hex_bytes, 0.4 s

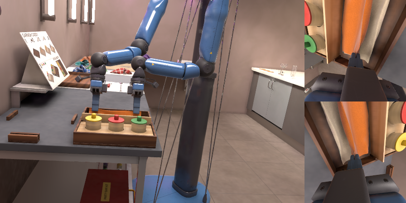R -223 367 1145, 4 94 -34, 10 -34 -93, 2. L -37 366 1164, 4 94 -35, -10 35 93, 2. Base. Camera 1286, 3 26 97, 99 -10 0

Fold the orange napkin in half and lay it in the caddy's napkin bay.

7FF6AC88584A7F77FCF7B7F79538857AA8057FEF90800800800
